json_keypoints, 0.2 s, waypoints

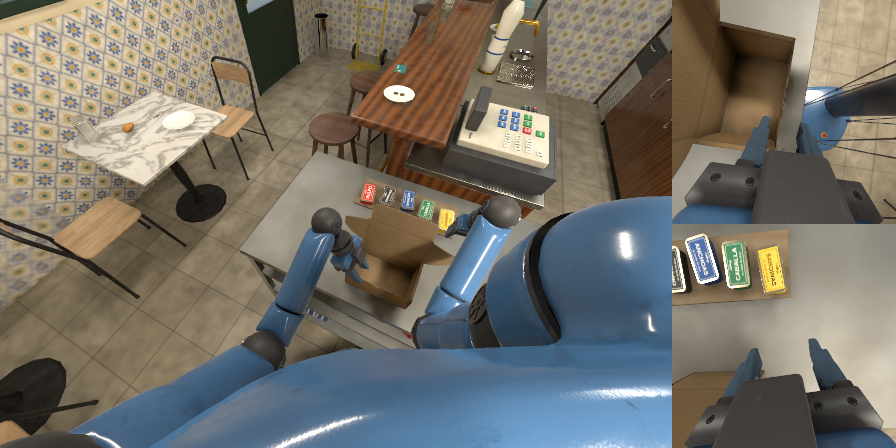R 353 -514 171, 24 -17 -95, -58 -81 0, 68. L 345 -175 145, -33 -35 -88, -73 68 0, 40. Base. Head -17 57. Camera 95 -22 834, 53 -16 -83, -30 -95 0
{"right": {"points": [323.8, -493.1, 285.8, 378.7, -477.9, 171.4, 327.2, -549.3, 171.1]}, "left": {"points": [384.0, -133.9, 250.1, 322.9, -155.0, 144.6, 366.6, -195.9, 144.5]}, "base": [0.0, 0.0, 0.000], "head": [-0.302, 0.987]}

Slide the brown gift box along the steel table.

{"right": {"points": [325.3, -492.6, 285.4, 380.0, -477.5, 170.9, 328.6, -548.9, 170.7]}, "left": {"points": [385.9, -133.2, 243.0, 324.7, -154.4, 137.7, 368.4, -195.2, 137.5]}, "base": [0.5, 0.1, 0.000]}
